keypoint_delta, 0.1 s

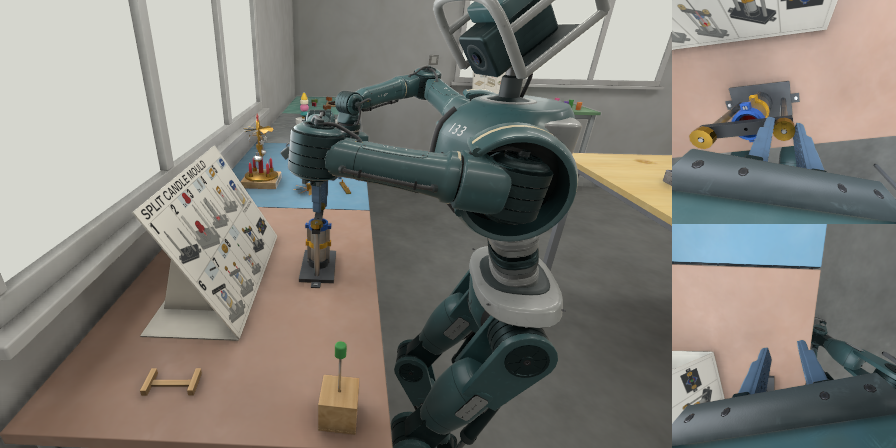R 40 385 1135, 0 100 -1, 98 0 22, 38. L -35 401 932, 0 100 1, 37 -1 93, 28. Base. Camera 558, 1 44 90, 100 -2 0

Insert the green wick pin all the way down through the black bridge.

R500500499 L499500499499500489501500506 B500500500
